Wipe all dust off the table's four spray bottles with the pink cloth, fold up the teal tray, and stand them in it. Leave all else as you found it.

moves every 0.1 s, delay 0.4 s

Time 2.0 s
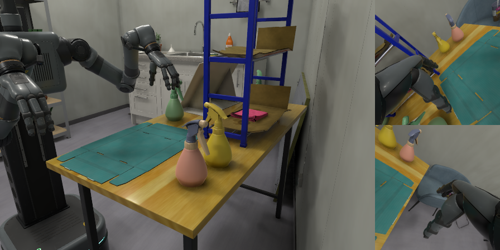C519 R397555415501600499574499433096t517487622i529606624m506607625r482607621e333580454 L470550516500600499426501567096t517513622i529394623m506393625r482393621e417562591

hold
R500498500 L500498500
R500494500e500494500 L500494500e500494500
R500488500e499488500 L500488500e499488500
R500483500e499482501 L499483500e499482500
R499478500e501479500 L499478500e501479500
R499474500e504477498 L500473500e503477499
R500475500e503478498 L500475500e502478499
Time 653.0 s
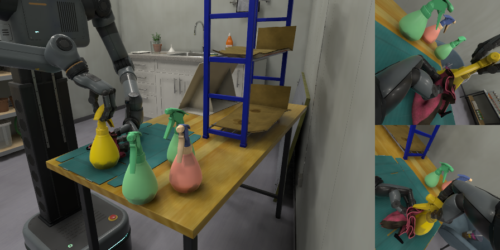C519 R434559444500600501598500480010t515528624i524554626m506554625r487552621e331496404 L434585454440509420421477557003t514471623i524452624m506452624r488457619e420539583

L502504501500501500500t506471489i499517491m500510495
Lt505478493i499513494m500508497r500499501
Lt504483496i499511496m500506498r500498501
hold
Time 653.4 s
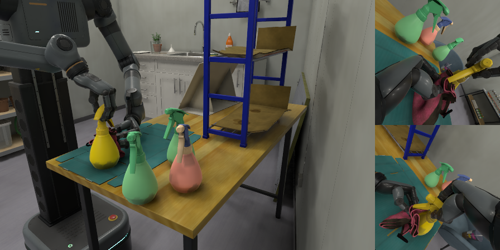C519 R434559444500600501598500480010t515528624i524555626m506554625r487552621e331496404 L435584453438510422422477558003t514471623i524452624m506452624r488457619e423538583

L500501499
R499504499 L501501500t504481495
R499501499 L504500504
R500497500500501500500 L508501510
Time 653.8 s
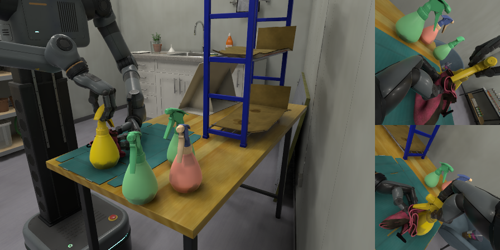C519 R434559444500600501598500480010t515528624i524555626m506554625r487552621e331496404 L436584454438510422423477559004t515473624i524452624m506452625r488455620e422538583

R501495500499508500500 L511500513
R502495500499517500500e509508503 L511499513
R503496499500527501500 L509500512
R504498497500536501500 L508502511
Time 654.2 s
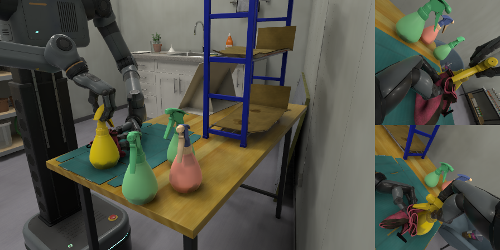C519 R434559444500600501598500480010t516528624i524555626m506555625r487553621e331496404 L437585455438510422423477559004t514474624i523453624m506452625r488455620e422538584

R504499496499541501500 L507502509
R504499495499542501500e532527518 L505503506
R503499495499542501500t506543481i498476488m500486493e533524520 L504504504
R501499495498542501500e532524523 L502504502
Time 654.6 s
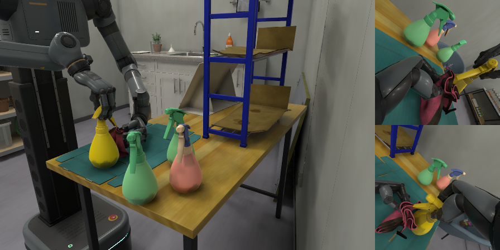C519 R435557443500600501590500457010t516528624i524555626m506555625r487553621e334500406 L441585460438510422423477559004t514474624i523453624m506452625r488455620e421538586

R500499496499536501500e527520522 L500503500500500499500
R500500498499530501500e524508514 L499502499
R500500498500527501500e531475493 L498501498
R500499497500524501500e534455482 L497501497
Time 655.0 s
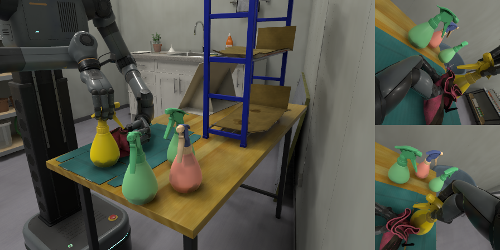C519 R436557441500600501542501409010t516528624i524555626m506555625r487553621e349514416 L443586463438510422423477559004t514474624i523453624m506452625r488455620e420538587

R499498495499522501500e529457486 L496501495
R498501497500516501500e520472494 L492502491
R499505499e509486497 L488502486
R499506499e504495499 L486502484
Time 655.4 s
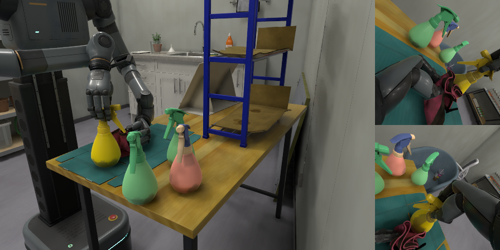C519 R436558440501600501503501400010t516528624i524555626m506555625r487553621e358513417 L443587462438510422422478559004t514474624i523453624m506452625r488455620e419538586

R499505500 L487501485501500500500t504480494m500506497
L492502490t504481495m500505497
L497501495t504478494i499511496m500506497
Lt504474492i499513494m500506497r500501500
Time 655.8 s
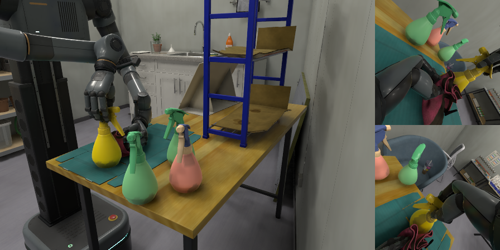C519 R436559439501600500480500402010t516528624i524555626m506555625r487553621e366500414 L440588458438510422422478559004t514474624i523453624m506452625r488455620e419539584

R500505500 Lt505471490i499515493m500507496r500501499
Lt506467487i499517491m500508495r500502499
Lr500501499
L500500497t506466487i499518491m500509495
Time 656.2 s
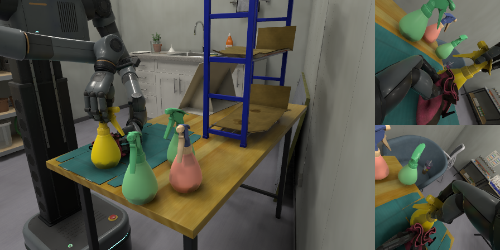C519 R436559439501600500480500402010t515528624i524554625m506555626r487553621e366499413 L436588455438511422422477559004t515474624i524453624m506453624r488455620e420540582

L499501498499499501500t506463484i498521489m500510494r500501500
L496503499499498501500
L495497498499497502500
Rt509543481i498477489 L497484494
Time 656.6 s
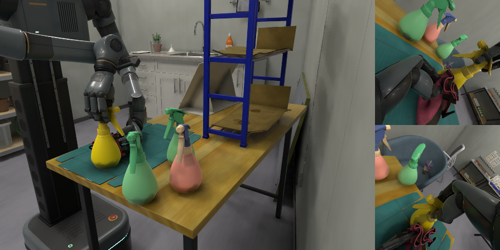C519 R436559439501600500480500402010t515528624i524554625m506555626r487553621e366499413 L436588455438511422422477559003t515473623i524452624m506453624r488456619e420540582

L500471490
L502465486
L503466485499500499500
L505466486500501499500
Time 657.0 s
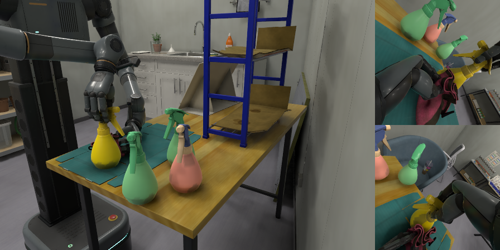C519 R436559439501600500480500402010t514528624i524554625m506555626r487553621e366499413 L435588455440510421421477557003t514472623i524452624m506453624r488457619e418540582

L506477491501502499500
Rt506543481r500495498 L505497497501504498500
R499505502 L502506499501505498500t506466486i498519490m500510495
L502495496501505498500t505473491i499515493m500508496r500498500
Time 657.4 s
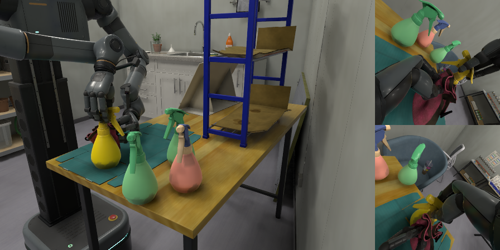C519 R436559438501600500480500402010t515528624i524555626m506555625r487553621e366499413 L435574450440509421421477557003t514472623i524452624m506453624r488457619e448524581

L503492495501504498500t504480494i499511495m500506497r500497501
L504510499501503498500t504479494i499512495r500498501
L503528506501502499500t504482495i499510496m500505498
L503535511500501499500t504480494i499511495m500506497
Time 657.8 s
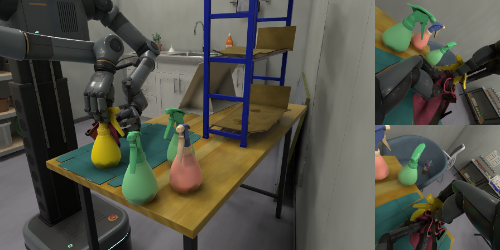C519 R436559439501600500480500402010t515528624i524555626m506555625r487553621e366499413 L437571449435512425424478561003t515472623i524452624m506452624r488457619e451521579

L502536510500501499500t504476492i499513494m500506497
L501536506t505472490i499514493m500507496
L503528501500501500500t505468489i499515493m500508496r500501499
L505516497501504498500t506465486i499517491m500508495
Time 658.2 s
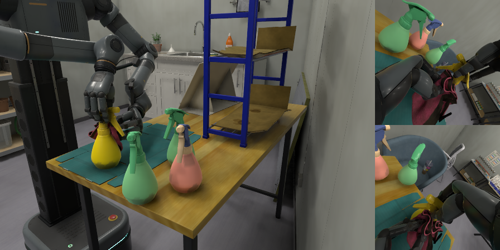C519 R436559439501600500480500402010t515528624i524555626m506555625r487553621e366499413 L438576449433515428426480564004t515473624i524453624m506453624r488456619e435533581

L507505492501507496500t506462485i498520490m500510495
L508501489500507495500
L506494488500506496500
L501482489
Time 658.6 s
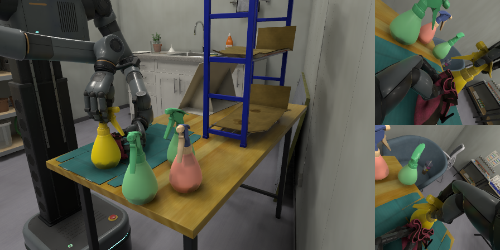C519 R436559439501600500480500402010t515528624i524554626m506555625r487553621e366499413 L440589452431515429427481566003t515474623i523454624m506453624r488456619e426539577

L494472490t506463484
L489470491499498501500
L489470492499497502500
L490472493500497502500
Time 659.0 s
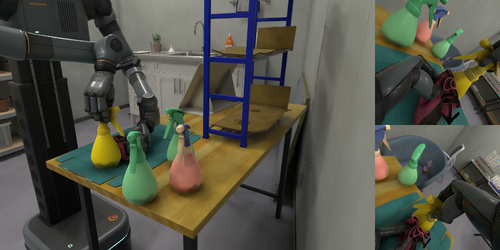C519 R436559439501600500480500402010t515528624i524555626m506555625r487553621e366499413 L443589450426520435432484572003t515473624i523453624m506454624r488457618e429538573

L494482495500499501500
L502502499499502500500
L507519501499504498500m500510494
L511527501499506497500t505468488i499516492m500508495
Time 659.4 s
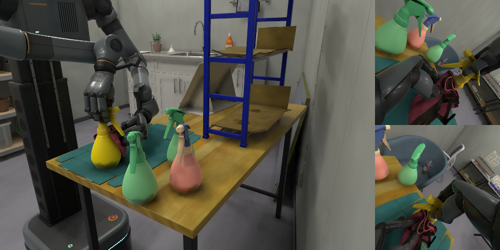C519 R436559439500600500480500402010t514528624i524555626m506555625r487553621e366499413 L440575447427519434431483571003t515473623i523453624m506454624r488457619e438532578

L508518497499506497500t504476492i499512494m500506496r500498501
L499497493t504473491i499514493m500507496r500499501
L497489493499502498500t505469489i499516492m500508496
L502500494499504498500t505466487i499518491m500509495r500501500
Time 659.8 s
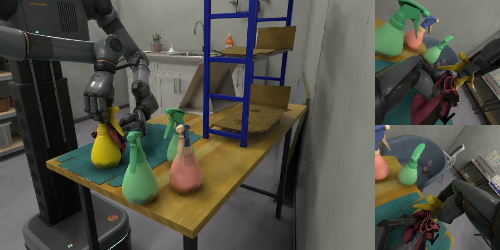C519 R436559439501600500480500402010t515528624i524555626m506555625r487553621e366499413 L441578447426521436433485573003t515473623i523453624m506454624r488457619e434535574

L507513496499504498500t506463484i498520489m500510494r500502499
L509519496499503498500
L506520497499503499500
L504520498
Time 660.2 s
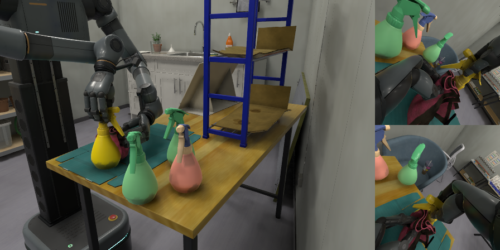C519 R436559438501600500480500402010t515528624i524555626m506555626r487553621e366499413 L442579446423522441437488577003t515473623i524453624m506453624r488456620e435535571

L502515497500501499500
R500505501 L502506494499503498500
L500496492499503498500
L497487494
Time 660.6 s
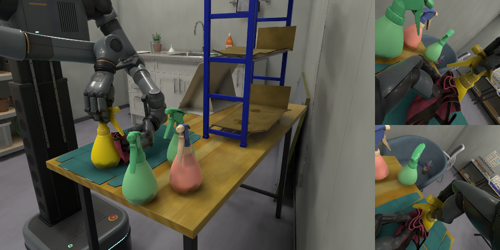C519 R436559438501600500480500402010t514528624i524555626m506555625r487553621e366499413 L445585446420523444441491580003t515473623i523453624m506454624r488457619e434537565

L494481498501498500500
L489480502502494502500
L486481504502492504500
L486480503502492505500
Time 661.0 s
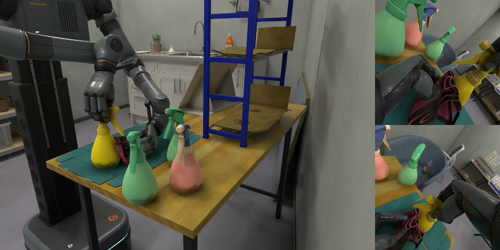C519 R436559438500600500480500402010t514528624i524554626m506555625r487553621e366499413 L447587445419524447444493582003t515473623i523453624m506454624r488457619e434536562

L491490503501494504500
L502512504500497501500
L508523504500500500500
L506515502
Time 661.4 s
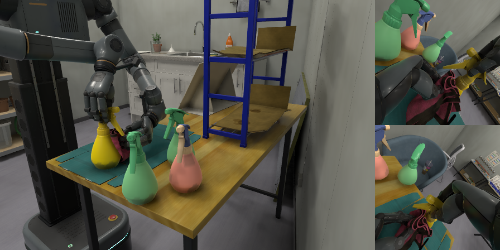C519 R436559438500600500480500402010t514528624i524555626m506555626r487553621e366499413 L443579446422522441438488577003t515472623i523453624m506453624r488457619e435535573

Lt505466486i498519490m500509495r500499500
Lt505469488i499517491
Lt504476492i499513494m500506497r500498501
Lt503482495i499509496m500505498r500498501
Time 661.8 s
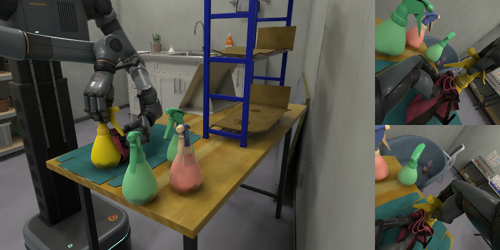C519 R436559438501600500480500402010t515528624i524555626m506555625r487553621e366499413 L443582447424521439435487575003t515472623i523453624m506453624r488457619e432537572

hold
hold
hold
R500500501 L508499506
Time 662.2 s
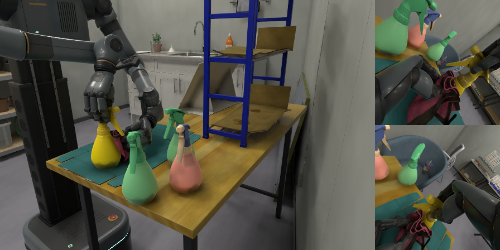C519 R436559438501600500480500402010t515528624i524555626m506555625r487553621e366499413 L443583448424521439436487575003t515473623i524453624m506453624r488456619e432537572

R501496500 L515496513499500499500
R509495496 L518491520496502496500
R516495491 L517486527493503491500
R520497489500500500500 L513480536487505483500t503479494i499511495
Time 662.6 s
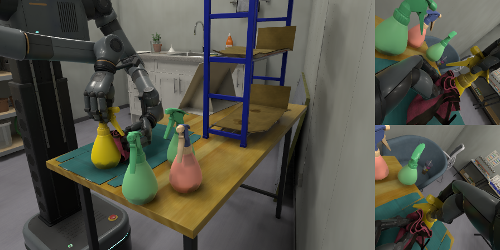C519 R436559438501600500480500402010t515528624i524555626m506555625r487553621e366499413 L443583448424521439436487575004t515473624i524452624m506453625r488455620e432537572

R518499489 L507476540481507477500t504476492i499513494m500506496
R511504494 L502476536479508475500t504472491i499515493m500507496r500501500
R504507498 L498478530479507474500t504469489i499516492m500508496
R500506500 L493483517479504474500t504466487i499518491m500509495r500502499e483505503
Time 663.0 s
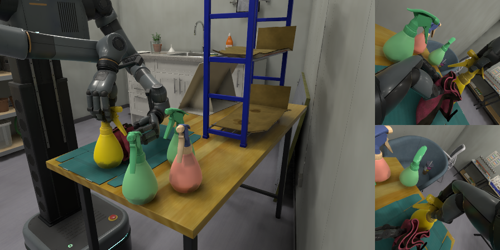C519 R439558437500600501480501402010t515528624i524555626m506555626r487553621e368499414 L451579456424524439436495577004t515473624i524453624m506453624r488455620e432536577

R498506500 L490488504478502474500t504463484i498521489m500510494
L486493489478500474500
L483498478477497474500
L482500472477495474500t502467486i498520490m500509495
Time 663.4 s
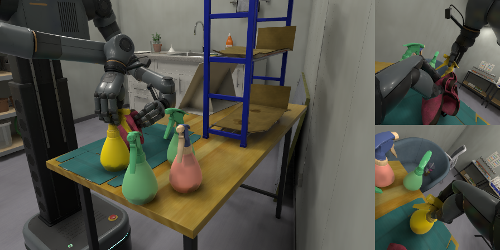C519 R445559434500600500480500402010t515528624i524555626m506555625r487553621e371498415 L452570471429534438450539578003t517472624i524452624m506453624r488455620e423537585

L481501470478495475500t501473490i499517492m500507496r500499500e488508471
L485501474483496479500t500480493i499513494m500505497r500498501e500503479
L489502480488497485500t499484495i499511495m500504497e506500486
R500506500 L491504481493498492500e509499489
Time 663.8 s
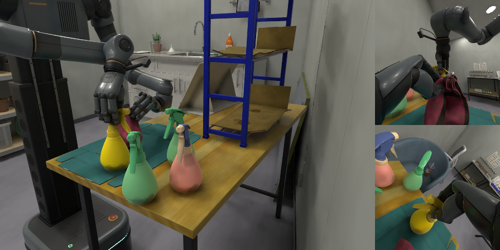C519 R445559434500600500480500402010t515528624i524555626m506555625r487553621e371498415 L447566468445537425473577558002t519471623i524452624m506454624r488457619e414542579

L491507479m500504498e512499489
L492508479e512499489
L493507481e508499488
L494506485i499512495
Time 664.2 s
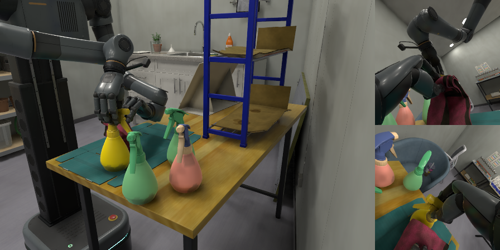C519 R445559434501600500480501402010t515528624i524555626m506555625r487553621e370498415 L441566457461530413497594534003t520471623i524450625m506453624r488455619e412543570

L496504489
L498502494
Lt499480494i499514494m500506497
L501501498t500476492i499516493m500507496r500501500
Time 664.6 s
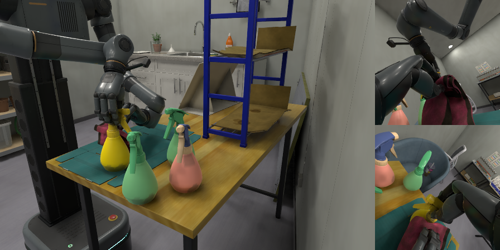C519 R445559434500600500480500402010t515528624i524555626m506555625r487553621e371498415 L437569448462529412499595532003t520471623i524450625m506453624r488455620e416543563

Lt500473490i499518492m500508496
L503501497t501468487i498521490m500509495r500502499
L513501493t501465485i498522489m500510494
L524502488i498522489
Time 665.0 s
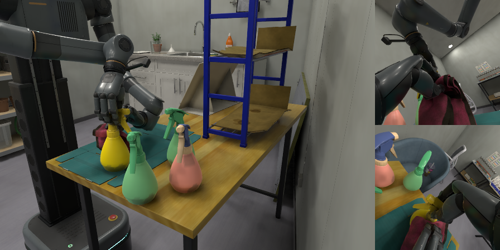C519 R445559434501600500480500402010t515528624i524555626m506555625r487553621e371498415 L436570446462529412499595532003t520471623i524450625m506453624r488455620e416543562

L531501485
Rt506542482i498474488r500494497 L528500485
L507500493
L483500503
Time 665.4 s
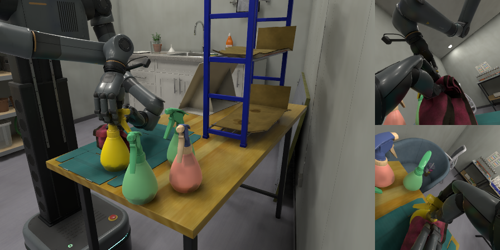C519 R445559433501600500480500402010t515528624i524555626m506555626r487553621e371498415 L439570445462529412499595532002t520471623i524451624m506455624r488457619e419542559

L471501510
L471501510
L494500501
L517500492
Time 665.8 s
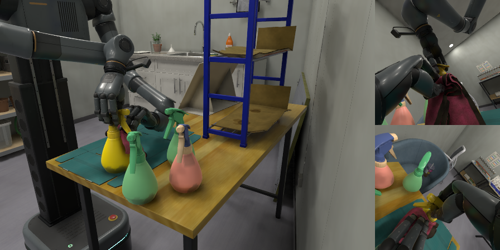C519 R445559432501600499480500402010t516529625i524556626m506556626r487554621e370498415 L446570443462530412499595532002t520471623i524451624m506454624r488457619e421541557

L528500487
L526500487t501468487i498520490m500508496
L506500494t501465485i498522489m500509495
L483501504
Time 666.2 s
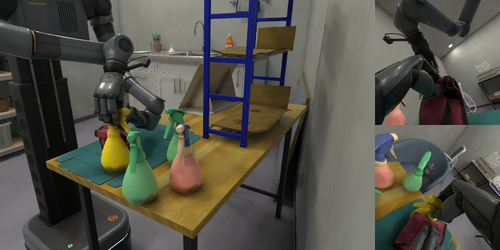C519 R445559433501600500480500402010t516529625i524556626m506556626r487553621e371498415 L438570445462529412499595532002t520471623i524451624m506454624r488457619e417543561

L470501511
L471501510
L494500502
L517500493
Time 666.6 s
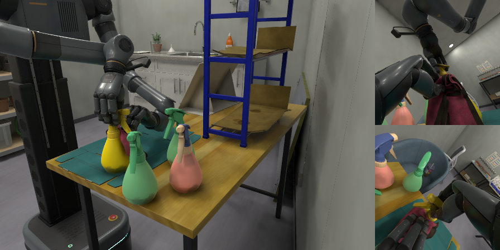C519 R445559433501600499480499402010t516529625i524556626m506556626r487554621e370498415 L447570442462529412499595532002t520471623i524451624m506454624r488457619e422541555

L528501487
L525501487t501468487i498520490m500508495
L505501495t501465485i498522489
Rt505541481i498474487 L483501504
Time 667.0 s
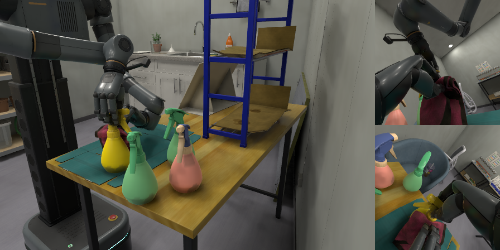C519 R445559433501600499480500402010t516529625i524556626m506556626r487553621e371498415 L440570445462529412499595532002t520471623i524451624m506455624r488457619e417543558

L470500510
L470500511
L481501507m500509495
L494501502
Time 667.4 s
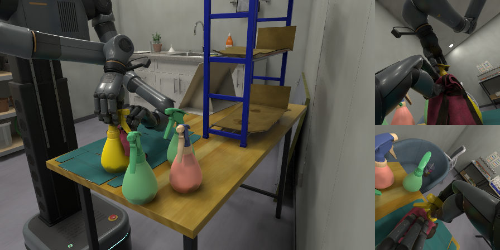C519 R445559433501600499480500402010t516529625i524556626m506556626r487554621e370498415 L446570443462529412499595532002t520471623i524451624m506454624r488457619e419542556

hold
L500500500t500471489i499518491m500507496r500499500
Lt499478493i499514494m500505497r500498501
R498504503 L501499504t499484495i499511495m500503498e504500505
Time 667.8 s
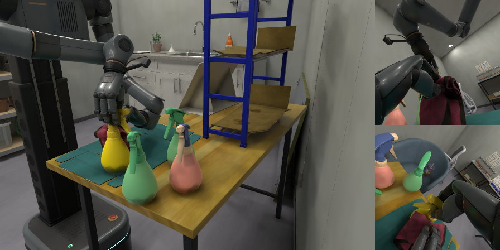C519 R445559433501600500480500402010t516529625i524556626m506556626r487553621e371498415 L437570446462530412499595532002t520471623i524451624m506454624r488457619e413544561

R498500502 L505497511r500498501e507499513
R499497503501496501500 L510495518501500501500
R500495504500486501500e496490493 L513493522503500504500t499479494i499512495m500504498
R499495506500474500500e490485488 L515493523506500508500i499514494
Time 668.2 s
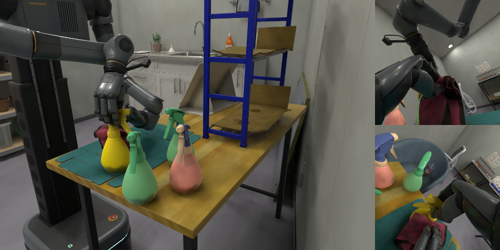C519 R445559433501600500480500402010t516529625i524556626m506556626r487553621e371498415 L436570446462529412499595532002t520471623i524451625m506454624r488456619e413544562

R497496508501462499500e481482483 L520495522512500515500t499483495i499512495m500504498
R496498511501454499500e474479480 L523497520517500521500t499480493i499513494m500505497
R496499511501451499500e470478481 L525499517519499524500t500475492i499515494m500506497r500501500
R495499511501450500500e466477482 L524502515520498526500t501471489i499516492m500507496
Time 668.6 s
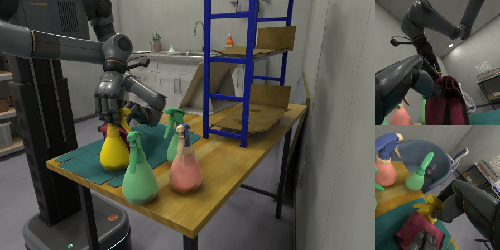C519 R445558434500600500494500400010t515529625i524555626m506555626r487553621e368495412 L441568454461531413495593535003t520472624i524451625m506454624r488455620e415543571

R494498510501449500500e465478485 L520505512520498528500t502468488i499517492m500507496r500502499
R492498509501449499500e466477488 L514508509519497529500t503465486i498520490m500509495r500502499
R491499508501450499500e470476491 L508512506517495528500t504464485i498521489
R491499508501450499500e478474494 L502516503515494528500t504465485i498519490
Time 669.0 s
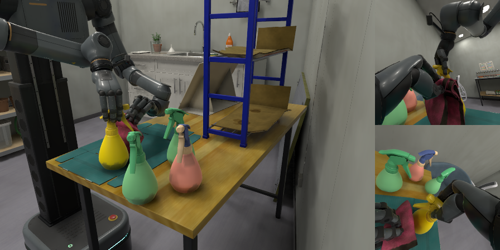C519 R443558439500600500558500419010t515529625i524555626m506555626r487553621e356486404 L450567463450537422467575557003t518473624i524452624m506454624r488455620e423538583

R491498507502449499500e489468496 L497520501513493529500t504472490i499515493m500507497r500499500
R492498505502453499500e502461499 L493524499512492529500t503479494i499511495m500505498r500498501e504497503
R494497502501463499500 L489525498511492528500t503480494e506497500
R496498501501476499500t504542482 L487524497509492526500t504479494e507497499
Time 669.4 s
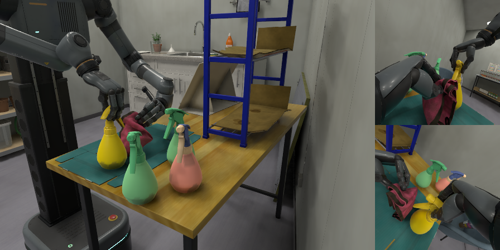C519 R441558442499600500596501471010t515529625i524555626m506555626r487553621e346478401 L455570466439535429442543570002t516472624i523453624m506454624r488457619e429534588

R499502500501488500500 L489520498508493521500t504475492i499514494m500507496e506498498
R500504500 L492514498506495514500t504480494i499511495m500505497
L496506499503498507500t504482495i499510496
hold
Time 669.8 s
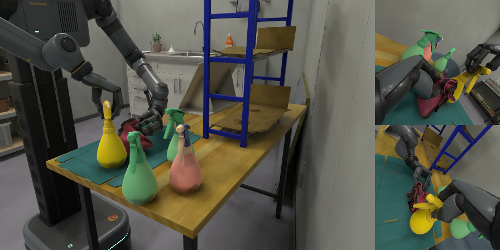C519 R437558445500600500593500537010t515529625i524555626m506555626r487553621e346464400 L452579465435520427426501567003t515473624i524452624m506453625r488455620e433531589

hold
hold
hold
hold
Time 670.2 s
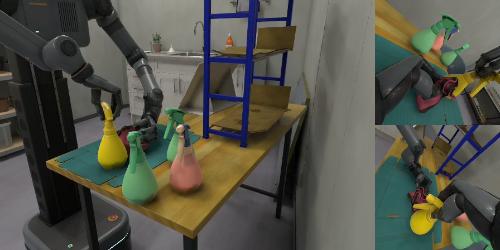C519 R437559445500600501588500547010t514528625i524555626m506555626r487553621e349460401 L449585464437511424423478560004t514472624i524452624m506452625r488455620e434531588

L499499500
hold
hold
hold
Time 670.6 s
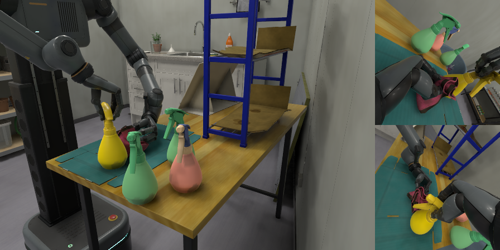C519 R437559445500600501589500546010t514528625i524555626m506555626r487553621e349460401 L449585464436511424424478561004t514473624i524453624m506452625r488455620e434531588

Re494507498
Re489518497
Re485521496
Re485525496
